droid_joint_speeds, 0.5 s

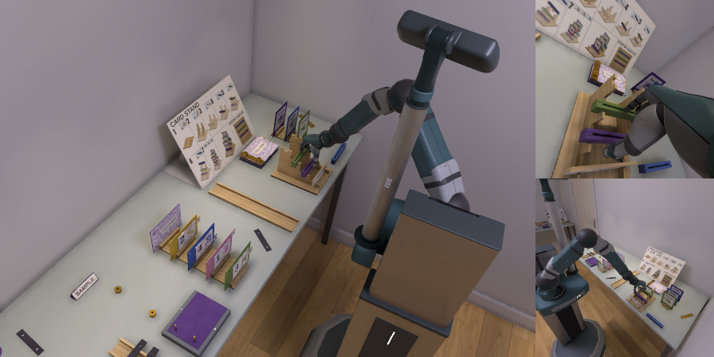R joints -60 42 106 -8 0, 346 519 114, 2 4 -100, 51 86 4, 49, tips 16 3 125, 14 91 126, 7 44 75. Torso joints 687. Base. Camera -969 124 1279, 66 28 -69, 45 -89 7

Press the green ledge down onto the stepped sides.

[0.00, 0.01, 0.00, -0.01, 0.00, 0.48, 0.000, 0.000, 0.000, 0.000, 0.000, 0.000, 0.000, 0.000, 0.000, -0.001, 0.000, 0.000, 0.000]
